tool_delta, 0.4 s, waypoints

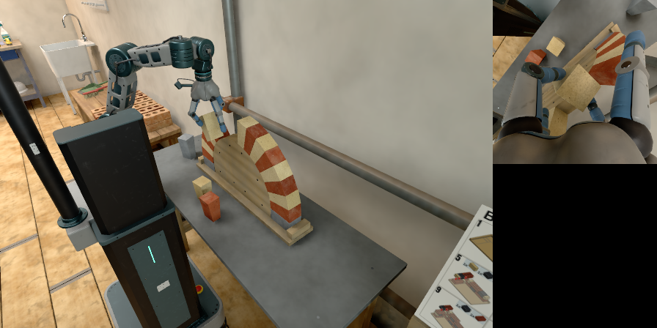R -178 478 1035, -4 100 4, 77 1 64, 51, tips 0 -35 157, 109 0 150, 0 35 157, -98 0 155. Base. Camera 821, -4 56 83, 100 7 0

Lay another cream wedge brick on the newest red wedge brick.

R509512498499499502485t500532485i500500501m500455473r501500500 B500500500
